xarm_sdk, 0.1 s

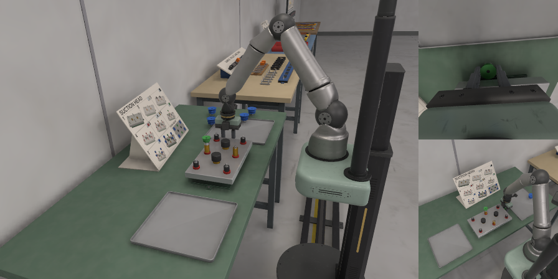R 475 -67 33, 0 0 -100, -100 -2 0, 34. Base. Camera 60 1218 700, 33 -84 -44, -94 -35 -5
arm.set_servo_cartesian([474.8, -66.5, 32.7, -180.0, 0.1, -88.8])
arm.set_gripper_position(266)
base.move(0.0, 0.0, 0.0)

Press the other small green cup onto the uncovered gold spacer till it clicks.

arm.set_servo_cartesian([474.9, -70.1, 39.7, -179.9, 0.1, -88.8])
arm.set_gripper_position(188)
base.move(0.0, 0.2, 0.0)
